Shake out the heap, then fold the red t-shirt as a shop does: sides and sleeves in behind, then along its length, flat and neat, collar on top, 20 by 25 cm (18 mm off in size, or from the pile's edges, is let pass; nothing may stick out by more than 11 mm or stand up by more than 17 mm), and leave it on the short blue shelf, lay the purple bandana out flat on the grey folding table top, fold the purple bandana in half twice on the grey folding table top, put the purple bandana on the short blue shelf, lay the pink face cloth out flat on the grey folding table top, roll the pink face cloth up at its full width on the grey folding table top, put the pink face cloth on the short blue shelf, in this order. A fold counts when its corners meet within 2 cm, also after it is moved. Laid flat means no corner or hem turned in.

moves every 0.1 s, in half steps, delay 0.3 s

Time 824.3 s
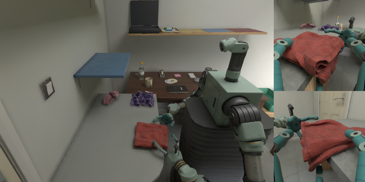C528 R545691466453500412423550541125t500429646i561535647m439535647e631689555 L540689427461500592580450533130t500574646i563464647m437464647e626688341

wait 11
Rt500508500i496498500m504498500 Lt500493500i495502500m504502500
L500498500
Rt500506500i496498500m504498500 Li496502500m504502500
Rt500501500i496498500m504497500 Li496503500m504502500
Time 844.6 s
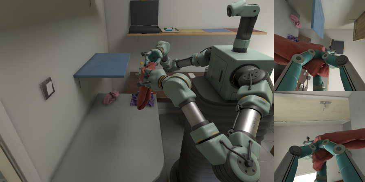C528 R516577467451521415552585491004t500493645i509495645m497512646e569613561 L514577428463521591448414499003t500506646i508501645m492488647e568602325

R502446501e501450498 L504446500e498450504
R502448501e503450499 L504448500e501450503
R504456502e507456499 L503454499e502452501
R504468502e507466499 L503466499e502464501
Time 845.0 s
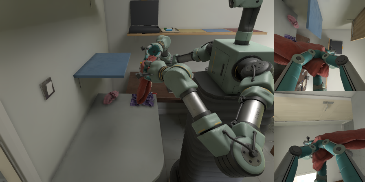C528 R516567467451521415552585491004t500493645i509495645m497512646e569604561 L514567428463521591448414499003t500506646i508501645m492488647e568593325

R504480502
hold
hold
L502494501
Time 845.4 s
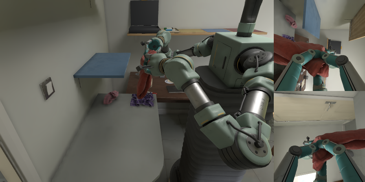C528 R516560467451521415552585491004t500493645i509495645m497512646e570596561 L514560428463521591448414499003t500506646i508501645m492488647e569584325

hold
hold
hold
L504496500
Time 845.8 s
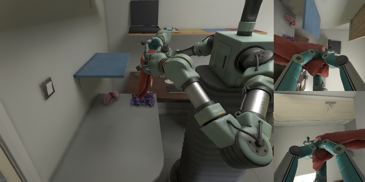C528 R516560467451521415552585491004t500493645i509495645m497512646e570595561 L513560428463521591448414499003t500506646i508501645m492488647e569584325

B501496500
B505485500
B509471500
B513458500
L499496522498500499500 B516449500
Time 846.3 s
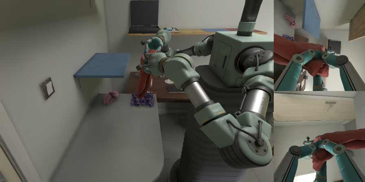C528 R516560467451521415552585491004t500493645i509495645m497512646e570595561 L514560428463520591448414498003t500506646i508501645m492488647e569584325

B519441500
B520437500
B520437500
B519442500
